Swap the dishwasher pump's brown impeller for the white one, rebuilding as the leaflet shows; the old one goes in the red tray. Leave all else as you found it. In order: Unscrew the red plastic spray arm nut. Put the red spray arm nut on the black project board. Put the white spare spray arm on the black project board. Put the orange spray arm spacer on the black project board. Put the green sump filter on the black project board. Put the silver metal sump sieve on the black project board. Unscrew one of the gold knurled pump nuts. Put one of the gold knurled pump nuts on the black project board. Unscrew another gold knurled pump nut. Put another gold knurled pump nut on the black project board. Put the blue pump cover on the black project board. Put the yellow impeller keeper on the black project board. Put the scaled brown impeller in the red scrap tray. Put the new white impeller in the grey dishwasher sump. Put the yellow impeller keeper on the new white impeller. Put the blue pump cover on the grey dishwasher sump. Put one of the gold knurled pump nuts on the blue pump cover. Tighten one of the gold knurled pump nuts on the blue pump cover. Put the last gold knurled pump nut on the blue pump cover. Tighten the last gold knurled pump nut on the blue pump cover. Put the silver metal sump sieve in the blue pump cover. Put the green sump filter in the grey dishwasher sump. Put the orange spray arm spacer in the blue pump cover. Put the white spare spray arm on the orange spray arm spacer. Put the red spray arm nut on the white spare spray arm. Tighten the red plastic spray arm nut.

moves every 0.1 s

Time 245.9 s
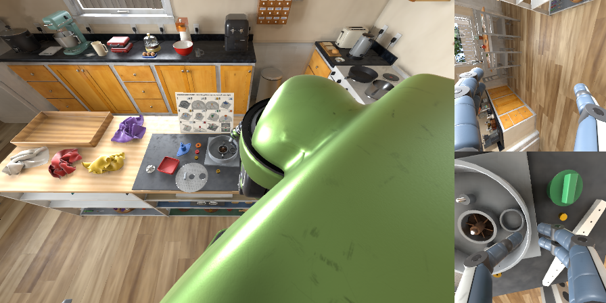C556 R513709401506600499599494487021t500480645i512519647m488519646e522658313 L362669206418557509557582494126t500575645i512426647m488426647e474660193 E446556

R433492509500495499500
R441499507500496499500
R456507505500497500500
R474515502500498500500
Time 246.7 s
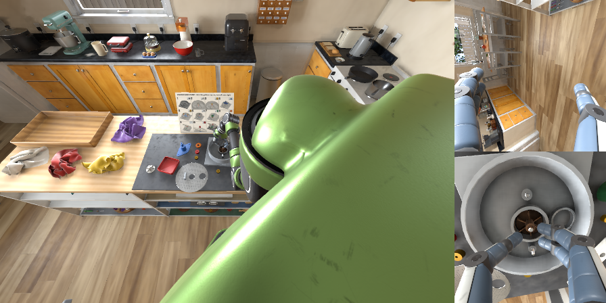C556 R490712404508600499599492494021t500480645i512519647m488519646e516656318 L362669206418557509557582494126t500575645i512426647m488426647e475660193 E446556

hold
hold
R501505499
R501511499
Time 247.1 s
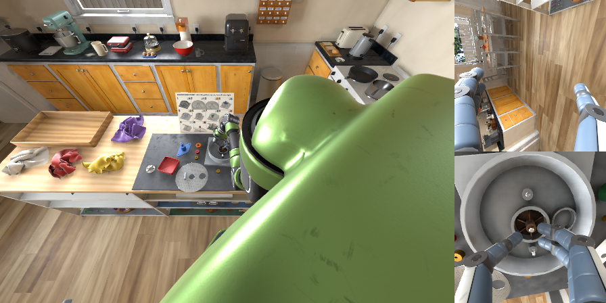C556 R490713404508600499599492494021t500480645i512519647m488519646e516656318 L362669206418557509557582494126t500575645i512426647m488426647e475660193 E446556

R501518499
R500521499500499500500
R500518499
R500513499
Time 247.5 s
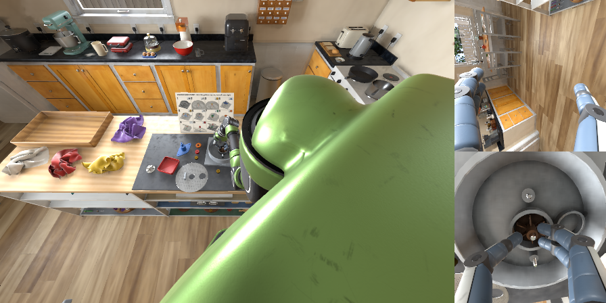C556 R490719404508600499600492494021t500480645i512519647m488519646e516656319 L362669206418557509557582494126t500575645i512426647m488426647e475660193 E446556

R501507499
hold
hold
hold
Rt500503501i500495500m500497501
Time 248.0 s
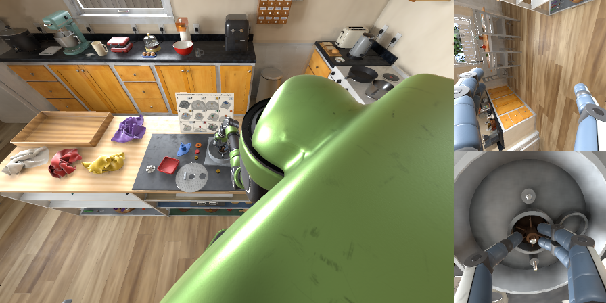C556 R490721405508600499600492494021t500480645i512519647m488519646e516656319 L362669206418557509557582494126t500575645i512426647m488426647e475660193 E446556

Rt500504501m500496501
Rt500504500i500494500m500495500
Rt500506500i500494500m500494500
Rt500506500i500494500m500494500
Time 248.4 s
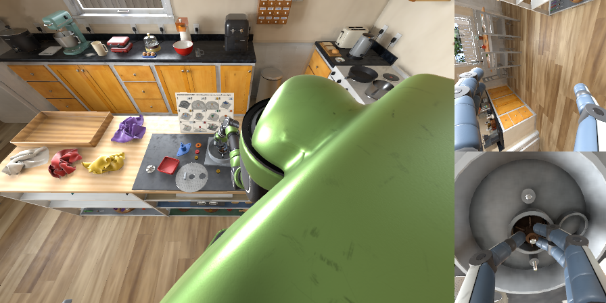C556 R490721405508600499600492494010t500486646i512512647m488514647e516656319 L362669206418557509557582494126t500575645i512426647m488426647e475660193 E446556

Rt500505500i500494500m500499500
Rt500504498i500496498m500495498
Rt500509495i500494496m500491496
Rt500511494i500493496m500489495
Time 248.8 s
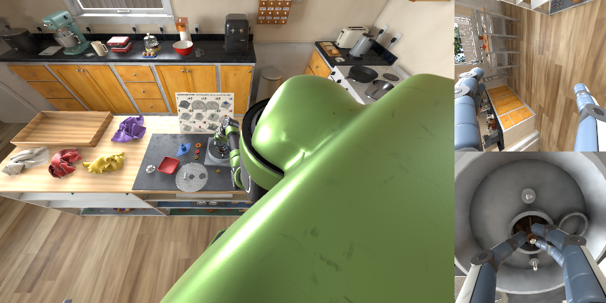C556 R490721404508600499600492494007t500487645i512510646m488513647e516656319 L362669206418557509557582494126t500575645i512426647m488426647e475660193 E446556

R500499499t500508496i500495497m500492496
R500498499i500495498m500491497
R500492499m500491497
R500484499t500508497
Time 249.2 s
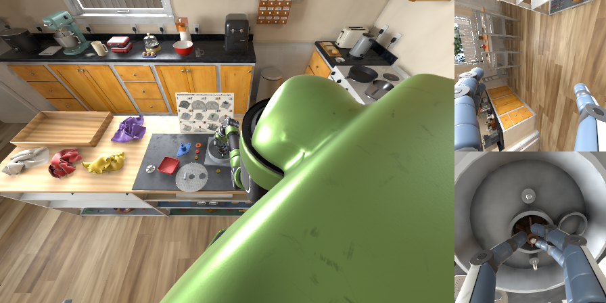C556 R490720404508600499600492494007t500487645i512510646m488513647e516656319 L362669206418557509557582494126t500575645i512426647m488426647e475660193 E446556

R500475499
R500468499m500490496
R500464498
R497464497t500509496
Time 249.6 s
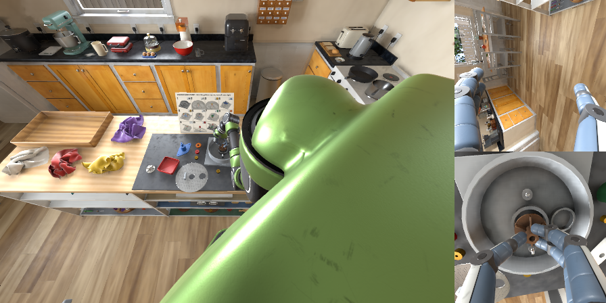C556 R490710404508600500600492494007t500487645i512510646m488513647e516656318 L362669206418557509557582494126t500575645i512426647m488426647e475660193 E446556

R486470494i500494498
R473477491
R457486486m500489496
R445492482
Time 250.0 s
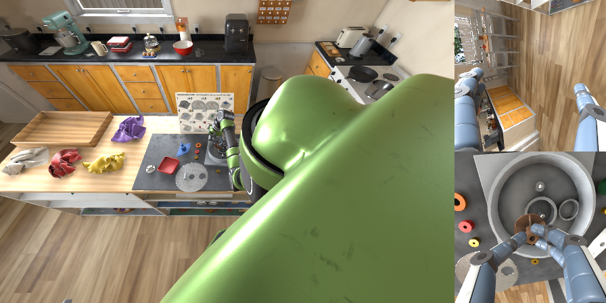C556 R480703402508600499600492494006t500488644i512510646m488513647e513656317 L362669206418557509557582494126t500575645i512426647m488426647e474660193 E446556

R438497480
R435500479t500510496
R435501479
R435502479i500493497m500488495
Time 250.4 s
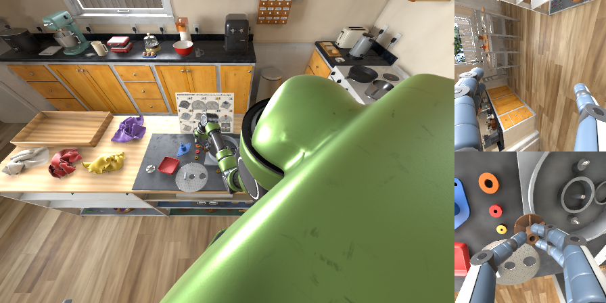C556 R459703395509600499599491494006t500488644i512509646m488513647e508656316 L362669206418557509557582494126t500575645i512426647m488426647e475660193 E446556

R435503478t500511496
R435504478
R435504478
R435504479
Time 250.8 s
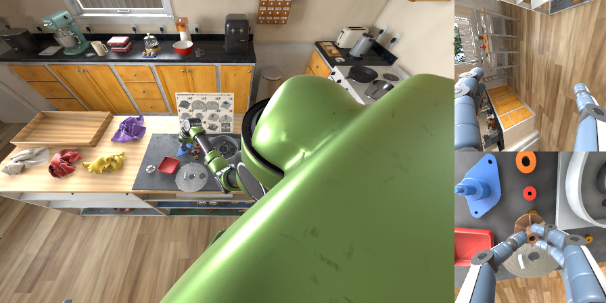C556 R440705389509600499599491494006t500488645i512509646m488513647e500654316 L362669206418557509557582494126t500575645i512426647m488426647e475660193 E446556

R435505479
R435505479
R435507479
R436508479
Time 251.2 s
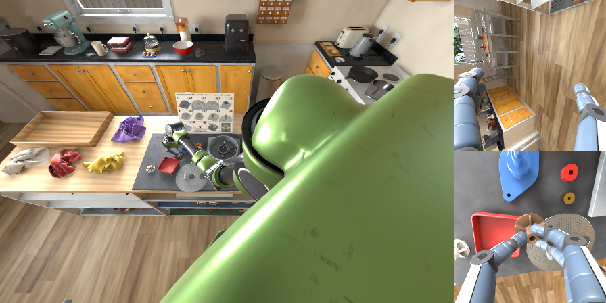C556 R416707382509600499599491494006t500488645i512509646m488513647e490650318 L362669206418557509557582494126t500575645i512426647m488426647e475660193 E446556

R441511480
R448513482501501501500
R463516487
R478517492
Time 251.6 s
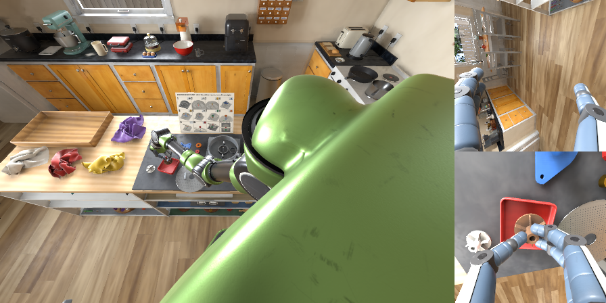C556 R401711377509600499599491494006t500488645i512509646m488513647e479644320 L362669206418557509557582494126t500575645i512426647m488426647e475660193 E446556

R491513497
hold
hold
hold
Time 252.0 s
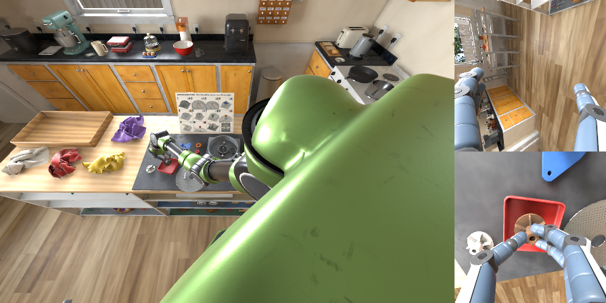C556 R398715376508600500599492493006t500488645i512509646m488513647e477643321 L362669206418557509557582494126t500575645i512426647m488426647e475660193 E446556

R501499499
hold
R501502498
R503507495
R503514494
R503520496
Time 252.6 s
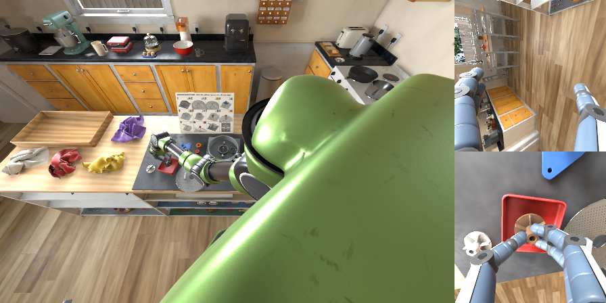C556 R399717375508600500599492494006t500488645i512509646m488513647e478643320 L362669206418557509557582494126t500575645i512426647m488426647e475660193 E446556

R501521498
R501517499
R501511499
hold
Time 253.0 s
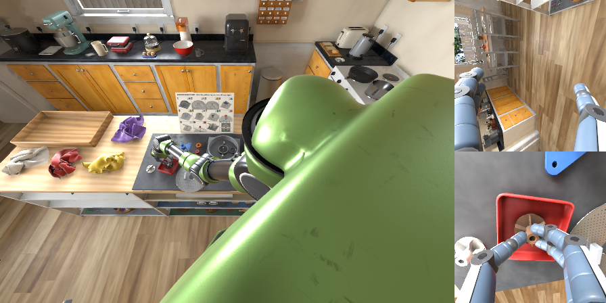C556 R399723375508600500599492493006t500488645i512509646m488513647e476642321 L362669206418557509557582494126t500575645i512426647m488426647e475660193 E446556

hold
hold
hold
hold
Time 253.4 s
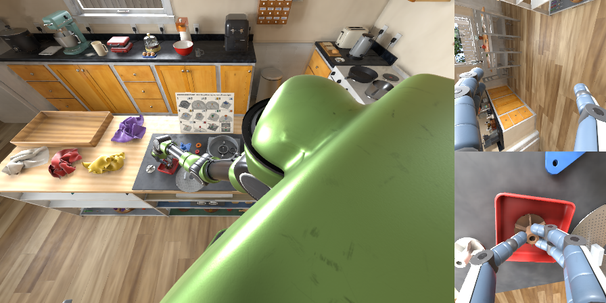C556 R399724375508600500599492493006t500488645i512509646m488513646e476642321 L362669206418557509557582494126t500575645i512426647m488426647e475660193 E446556

Rt500505498i500497499m500494498
Rt500501500i500499500m500499500
Rt500499500i500502500m500501500
Rt500498500i500503500m500503500
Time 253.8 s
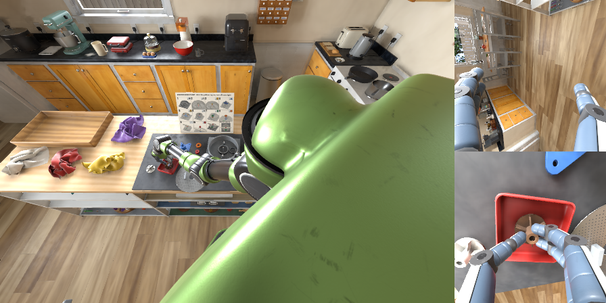C556 R399724375508600500599492493009t500486645i512511646m488515647e476642321 L362669206418557509557582494126t500575645i512426647m488426647e475660193 E446556

R501499500t500496500i500504500m500504500
Rt500494500i500508500m500506500
Rm500504500
hold
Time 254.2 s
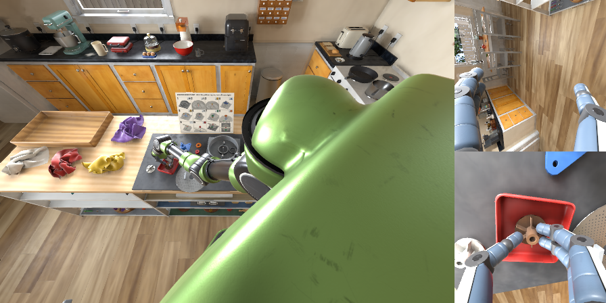C556 R399724375508600500599492493021t500480645i512518646m488520647e476642321 L362669206418557509557582494126t500575645i512426647m488426647e475660193 E446556

hold
Rt500499500
Ri500501500
R500498499
R501494499
R501488499
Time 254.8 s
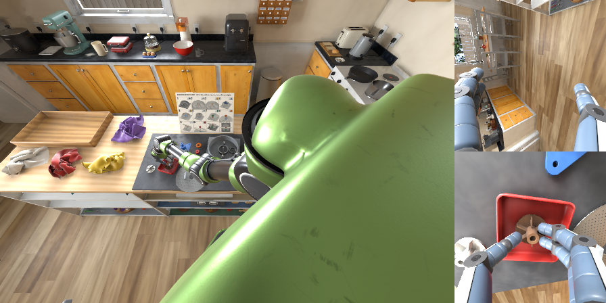C556 R399723375508600500599492493023t500479645i512520646m488520647e476642321 L362669206418557509557582494126t500575645i512426647m488426647e475660193 E446556

R501484501499503500500
R501481504499507500500
R500482508500511500500
R500484510500512500500
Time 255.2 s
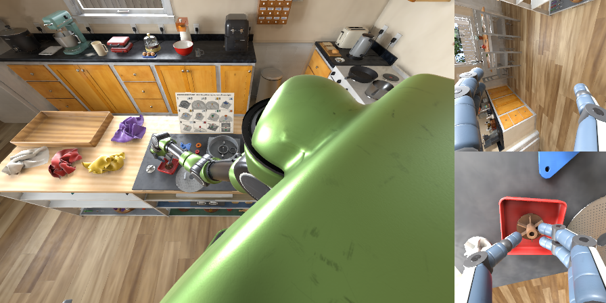C556 R399718377508600499599492486023t500479645i512520646m488520647e477643321 L362669206418557509557582494126t500575645i512426647m488426647e475660193 E446556

R500489510501511500500
R500495508500509500500
hold
R500500502500503500500
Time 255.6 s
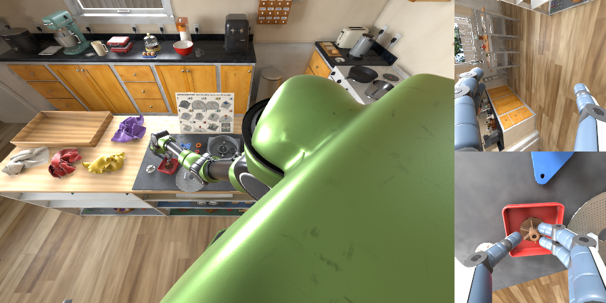C556 R399716379508600498597492476023t500479645i512520646m488520647e477642321 L362669206418557509557582494126t500575645i512426647m488426647e475660193 E446556

R501500500
hold
hold
hold
B501501501
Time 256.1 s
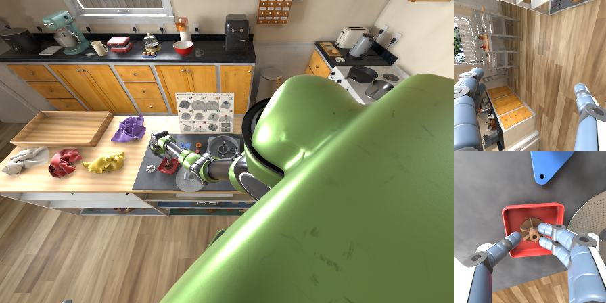C556 R399716379508600498597492476023t500479645i512520646m488520647e477642322 L362669206418557509557582494126t500575645i512426647m488426647e475660193 E446556

B508505505
B520512513
B532519520
B537523523
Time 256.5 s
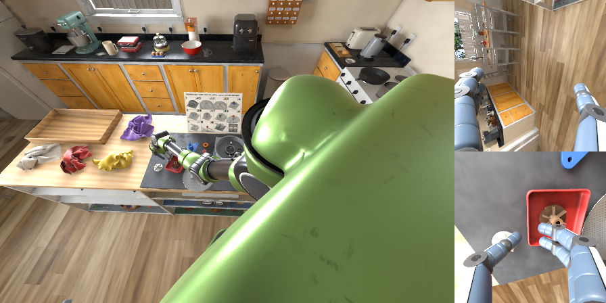C556 R397715379507600498597493476024t500479645i512520646m488520647e476642322 L361669206418557509556582494126t500575645i512426647m488426647e474661193 E446556

B533521521
B522514514
hold
hold
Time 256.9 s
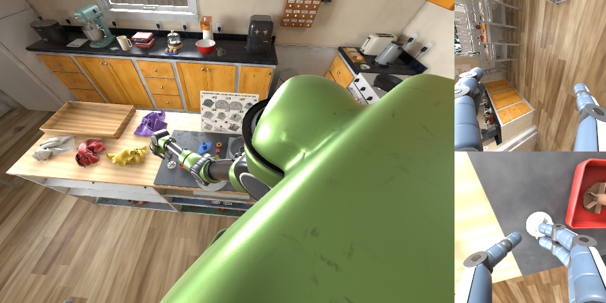C556 R402717379509600498597491476024t500479645i512520646m488520647e483643321 L365671205419558509558582494126t500575645i512426647m488426647e481660193 E446556

hold
hold
hold
hold
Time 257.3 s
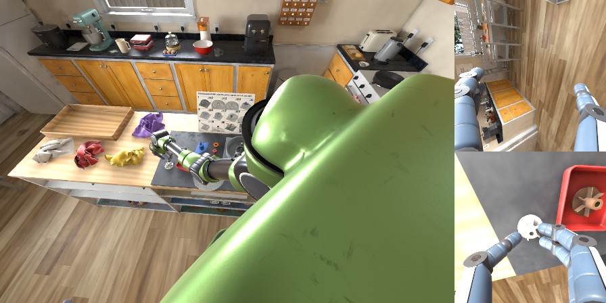C556 R397716379507600498597492476024t500479645i512520646m488520647e475642322 L361669206418557509556582494126t500575645i512426647m488426647e473660193 E446556

hold
hold
hold
hold
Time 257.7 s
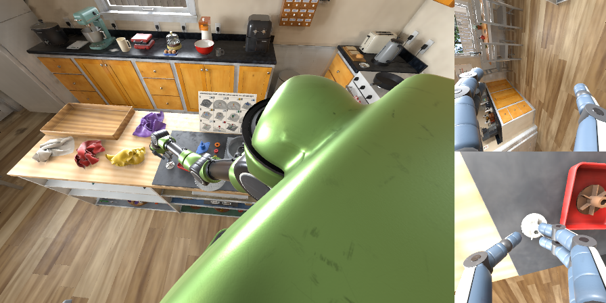C556 R399716379508600498597492476024t500479645i512520646m488520647e477642321 L363669205418557509557582494126t500575645i512426647m488426647e476660193 E446556

hold
hold
hold
R500502496
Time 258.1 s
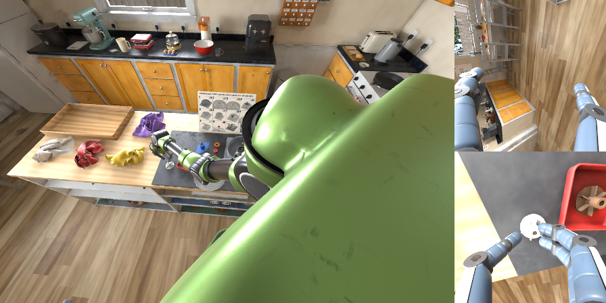C556 R399716379508600498597492476024t500479645i512520646m488520647e477642322 L362670206418557509557582494126t500575645i512426647m488426647e475660193 E446556

R502505493
R504513490
R504521490
R503522493
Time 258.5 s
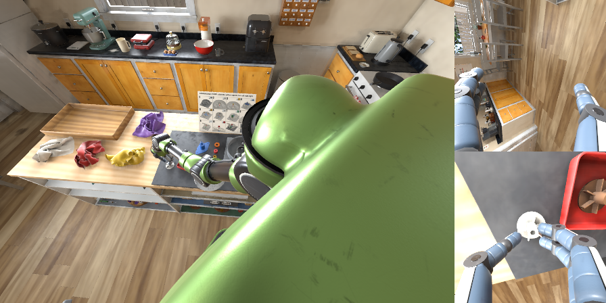C556 R399721377508600498597492476024t500479645i512520646m488520647e477643320 L362669206418557509557582494126t500575645i512426647m488426647e475660193 E446556

R501518497
R500510499
hold
hold
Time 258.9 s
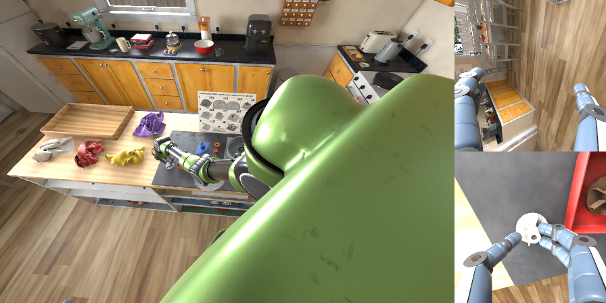C556 R399725376508600498597492476024t500479645i512520646m488520647e476642321 L362669206418557509557582494126t500575645i512426647m488426647e475660193 E446556

hold
hold
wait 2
R501499500
hold
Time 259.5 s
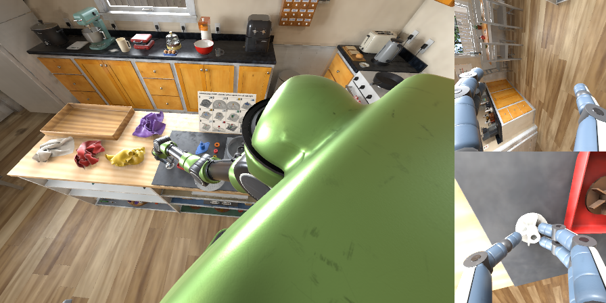C556 R399725376508600498597492476024t500479645i512520646m488520647e476643321 L362669206418557509557582494126t500575645i512426647m488426647e475660193 E446556

R502500500
hold
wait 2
Rt500504500i500497500m500495499
Ri500496500m500494499
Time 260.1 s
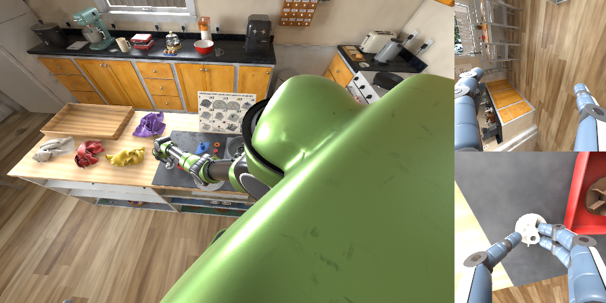C556 R399725376508600498597492476022t500480645i512519646m488520647e476643321 L362669206418557509557582494126t500575645i512426647m488426647e475660193 E446556

Rt500504500i500496500m500495500
Rt500504500i500496500m500496500
Rt500504500i500496500m500496500
Rt500504500i500496500m500495500
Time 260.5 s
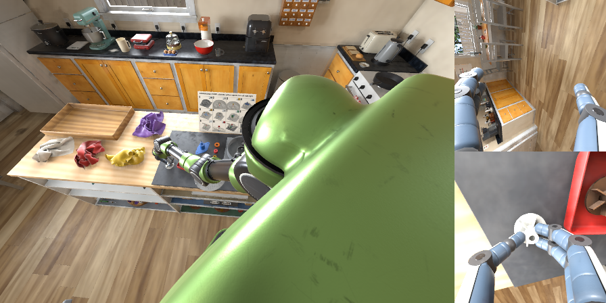C556 R399725376508600498597492476013t500485645i512515646m488514647e476643321 L362669206418557509557582494126t500575645i512426647m488426647e475660193 E446556

Rt500504500i500496500m500495500
Rt500499500i500496500m500501500
Rt500502499i500499500m500498499
Rt500507497i500496498m500494497
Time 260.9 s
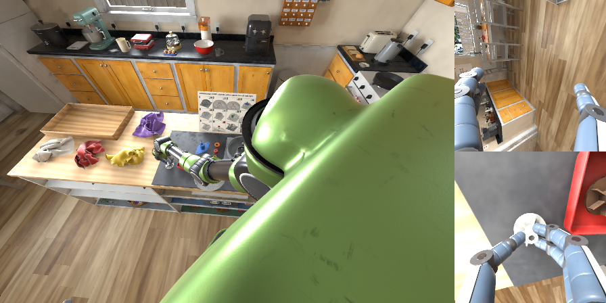C556 R399725376508600498597492476009t500486646i512512647m488513647e476643321 L362669206418557509557582494126t500575645i512426647m488426647e475660193 E446556

R501498500t500510496i500495497m500492497
R501491500i500494497
R503483500
R512474502500499500500
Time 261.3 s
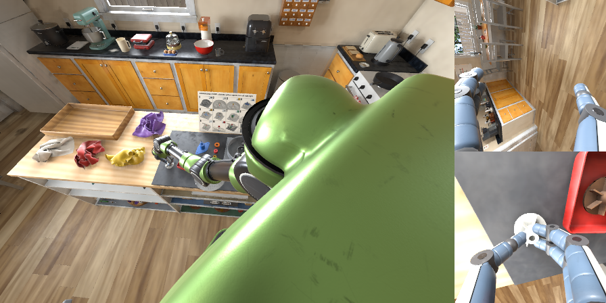C556 R400723376508600498597492476006t500488645i512512646m488511646e477643320 L362669206418557509557582494126t500575645i512426647m488426647e475660193 E446556

R524469506
R540469511500498500500
R553473516500497500500t500509496m500492497
R562478519500496499500t500510496i500492497m500491497
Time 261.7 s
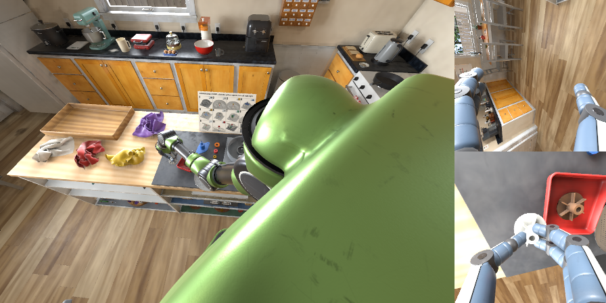C556 R408715379507600498597493477006t500488645i512512646m488511646e486649317 L362669206418557509557582494126t500575645i512426647m488426647e475660193 E446556

R565481520500496499500t500511495m500490496
R566483520500496499500i500491497
R566485519499496500500
R567486520499496500500
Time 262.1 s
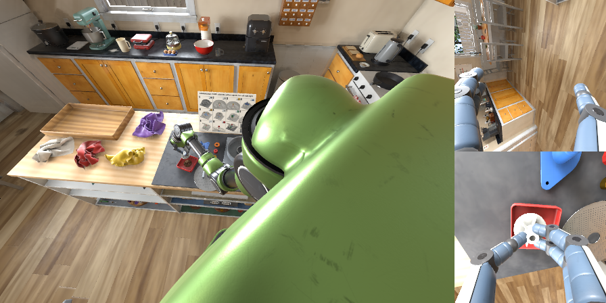C556 R428708386508600499598492482006t500488644i512511646m488511646e497654315 L362669206418557509557582494126t500575645i512426647m488426647e475660193 E446556

R567486519500496500500
R567487520500496499500
R567487520500496499500
R567488520500496499500
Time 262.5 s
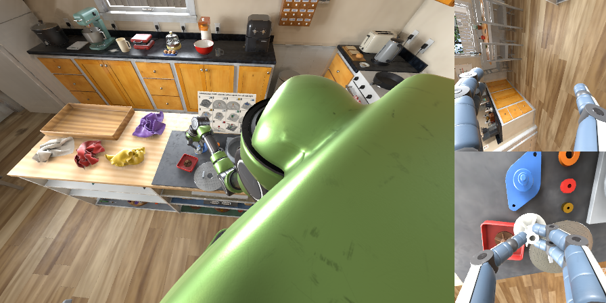C556 R453704393507600499599492487006t500488644i512511646m488511646e505656315 L362669206418557509557582494126t500575645i512426647m488426647e475660193 E446556

R567489520500496500500
R567490520500496500500
R567491520500496499500
R562495518500497499500t500507498i500494498m500493498
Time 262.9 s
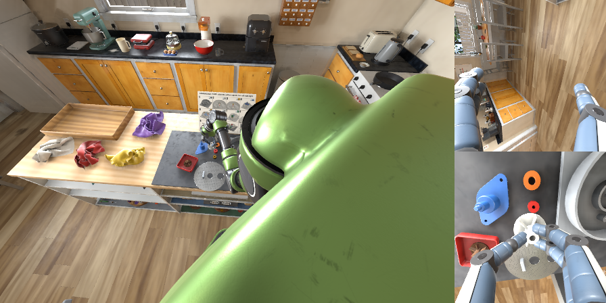C556 R475701400507600500599493491006t500488644i512511646m488511646e512656317 L362669206418557509557582494126t500575645i512426647m488426647e475660193 E446556

R555500516500497499500i500494497m500492497
R539507510m500493498
R524512506
R511510502i500495498
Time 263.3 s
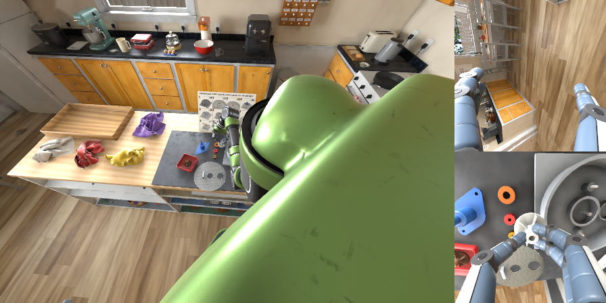C556 R489702405507600500600492494006t500488645i512511646m488511647e515656319 L362669206418557509557582494126t500575645i512426647m488426647e474660193 E446556

R504506500
hold
hold
hold
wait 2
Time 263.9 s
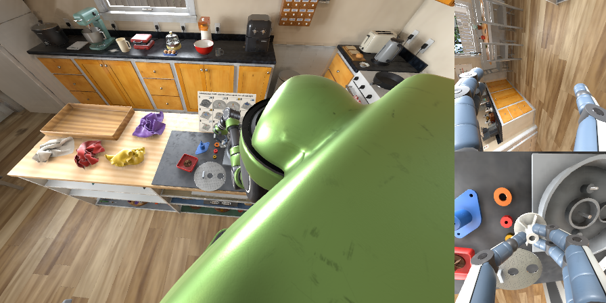C556 R490704405508600500599492494006t500488645i512511646m488511647e516656319 L362669206418557509557582494126t500575645i512426647m488426647e475660193 E446556

R500499498
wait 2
B496498497
B485492490
B472485481
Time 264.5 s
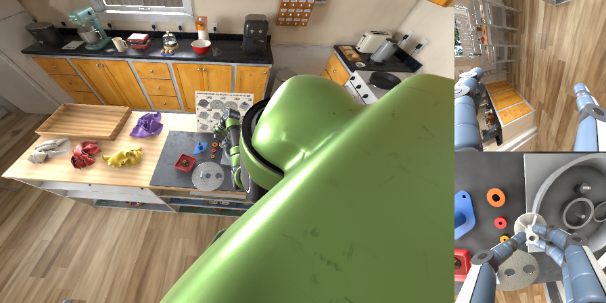C556 R492704404509600500599491494006t500488645i512511646m488511647e517656319 L363670205419558509557582494126t500575645i512426647m488426647e477660192 E446556

B464480476
R508498499 B465481476
B474485483
B488493492
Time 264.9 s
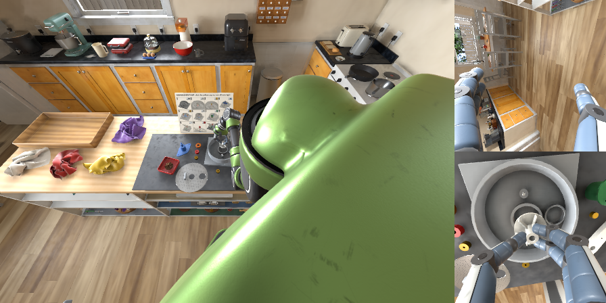C556 R488704405507600500600493494006t500488645i512511646m488511647e510656319 L360668206418556509556583494126t500575645i512426647m488426647e469660193 E446556

hold
hold
hold
hold
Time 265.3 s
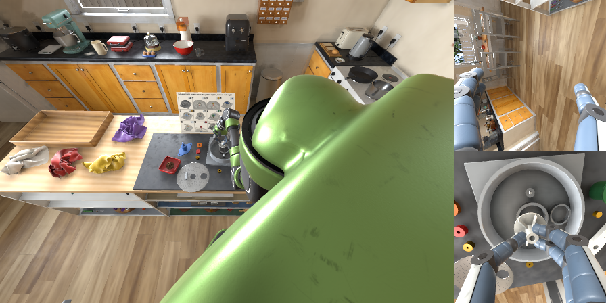C556 R492704405509600500599491494006t500488645i512511646m488511647e519656319 L363670206419558509557582494126t500575645i512426647m488426647e477661193 E446556

hold
hold
Rm500492496
hold
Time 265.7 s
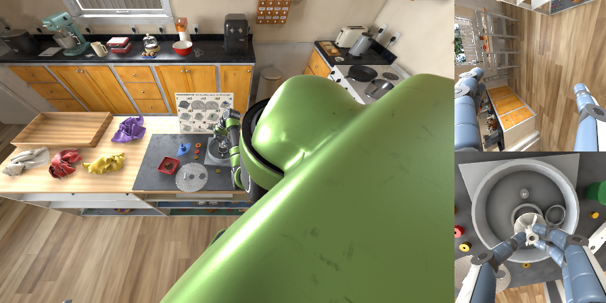C556 R490704405508600500600492494006t500488645i512511646m488511646e514656319 L361669206418557509556582494126t500575645i512426647m488426647e473660193 E446556

hold
hold
hold
hold
